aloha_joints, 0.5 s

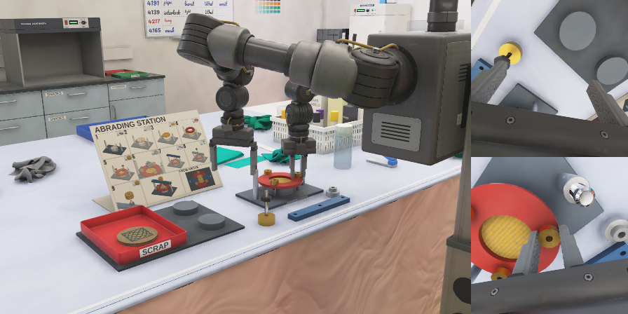R joints 87 9 -109 78 -70 1 15, 554 -94 75, 0 0 -100, -57 -82 0, 27. L joints 105 29 -119 104 -66 8 99, 519 233 172, 0 0 -100, 90 44 0, 110. Torso joints 784. Base. Camera -500 1137 596, 72 -64 -28, -67 -74 -2
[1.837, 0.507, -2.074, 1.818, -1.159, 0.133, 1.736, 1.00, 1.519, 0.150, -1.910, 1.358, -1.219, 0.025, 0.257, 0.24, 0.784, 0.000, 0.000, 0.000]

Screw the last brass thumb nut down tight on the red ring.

[1.840, 0.506, -2.073, 1.817, -1.161, 0.137, 1.736, 1.00, 1.516, 0.147, -1.899, 1.346, -1.236, 0.021, 1.456, 0.13, 0.782, 0.000, 0.000, -0.001]
